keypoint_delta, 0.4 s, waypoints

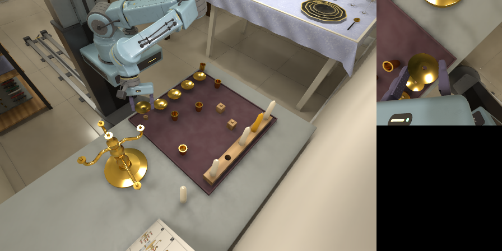R -190 592 498, 5 90 -43, -99 0 -13, 59. Camera 684, 2 82 58, 100 -2 0

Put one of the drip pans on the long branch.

R504362448493501501511501500
